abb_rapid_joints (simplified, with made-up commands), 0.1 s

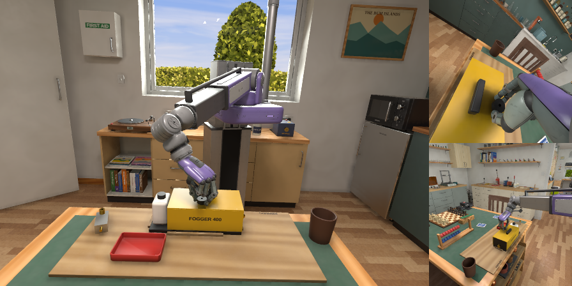R joints 43 78 205 37 -83 -102, 601 -357 415, 1 -1 -100, 60 80 0, 21, tips 15 29 121, 24 64 123, 6 65 123, -8 28 65, -17 31 57. Torso joints 706. Base. Camera 1175 -511 758, -92 29 -28, 29 96 5
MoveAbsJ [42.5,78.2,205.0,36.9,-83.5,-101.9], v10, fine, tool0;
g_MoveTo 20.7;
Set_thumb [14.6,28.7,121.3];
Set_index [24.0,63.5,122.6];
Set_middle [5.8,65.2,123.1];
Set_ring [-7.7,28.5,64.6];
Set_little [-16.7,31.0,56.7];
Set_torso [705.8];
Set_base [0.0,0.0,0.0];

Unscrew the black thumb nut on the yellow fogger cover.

MoveAbsJ [40.6,79.1,255.6,31.0,-99.3,-122.7], v1500, fine, tool0;
g_MoveTo 6.1;
Set_thumb [14.0,44.6,115.6];
Set_index [21.9,54.3,120.6];
Set_middle [5.4,55.0,119.4];
Set_ring [-7.9,28.5,63.1];
Set_little [-16.2,31.1,57.4];
Set_base [-0.1,0.0,0.0];
